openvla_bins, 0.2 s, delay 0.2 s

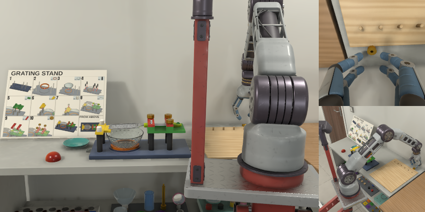R 393 44 1558, -2 94 34, -100 0 -5, 38, tips 19 -27 146, 18 27 147, -18 27 147, -18 -28 146. Base. Camera 1281, 0 -97 -22

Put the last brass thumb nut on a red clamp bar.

128 128 128 128 128 129 78 128 128 128 128 128 128 128 128 128 128 128 128 128 128 128
